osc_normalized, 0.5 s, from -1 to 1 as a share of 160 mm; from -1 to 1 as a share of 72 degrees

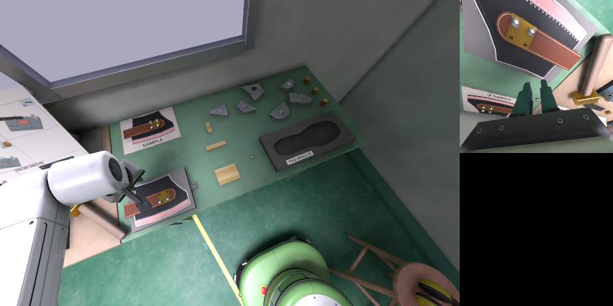R 700 408 82, 24 19 -95, -62 79 0, 20. Base. Head -22 67. Camera 496 173 552, 36 -15 -92, -38 -93 0

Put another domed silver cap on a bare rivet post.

[0.594, 0.369, -0.006, -0.001, 0.002, 0.065, 0.57, 0.000, 0.000, 0.000, 0.000, 0.000]
